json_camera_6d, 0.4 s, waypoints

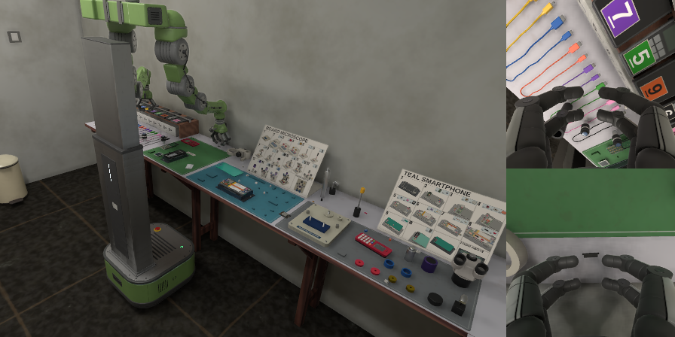R -212 -163 2069, -1 86 51, -77 -33 54, 30, tips 19 -23 131, 18 23 131, -18 23 130, -18 -23 131. L -734 -395 2160, -7 89 44, 97 -5 25, 19, tips 19 17 131, 18 -17 131, -18 -17 131, -18 17 131. Base. Camera 807, 7 -89 -45
{"right": {"position": [-0.212, -0.163, 2.069], "rotation": [-0.635, 0.392, -0.666, -0.773, -0.331, 0.542], "gripper": 0.030, "thumb": [0.019, -0.023, 0.131], "index": [0.018, 0.023, 0.131], "middle": [-0.018, 0.023, 0.130], "ring": [-0.018, -0.023, 0.131]}, "left": {"position": [-0.734, -0.395, 2.160], "rotation": [-0.249, -0.447, 0.859, 0.966, -0.048, 0.255], "gripper": 0.019, "thumb": [0.019, 0.017, 0.131], "index": [0.018, -0.017, 0.131], "middle": [-0.018, -0.017, 0.131], "ring": [-0.018, 0.017, 0.131]}, "base": [0.000, 0.000, 0.000]}

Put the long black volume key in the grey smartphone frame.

{"right": {"position": [-0.212, -0.148, 2.076], "rotation": [-0.647, 0.387, -0.657, -0.762, -0.341, 0.550], "gripper": 0.030, "thumb": [0.019, -0.023, 0.131], "index": [0.018, 0.023, 0.131], "middle": [-0.018, 0.022, 0.131], "ring": [-0.018, -0.022, 0.131]}, "left": {"position": [-0.734, -0.395, 2.160], "rotation": [-0.249, -0.447, 0.859, 0.966, -0.048, 0.255], "gripper": 0.018, "thumb": [0.019, 0.017, 0.131], "index": [0.018, -0.017, 0.131], "middle": [-0.018, -0.016, 0.130], "ring": [-0.018, 0.016, 0.131]}, "base": [0.000, 0.000, 0.000]}
